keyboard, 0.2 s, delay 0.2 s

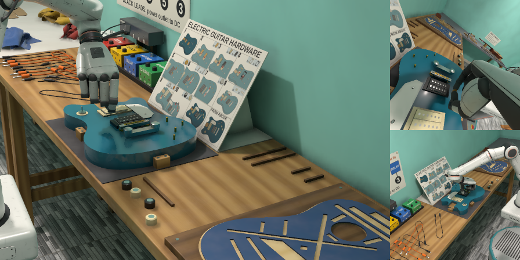R -224 635 1545, 4 100 -8, 32 -9 -94, 0, tips 25 52 155, 26 80 157, 9 63 94, -14 59 84, -31 58 76. Base. Camera 1520, 1 41 91, 100 -2 0

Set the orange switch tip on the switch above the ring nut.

> a30 f2 w22
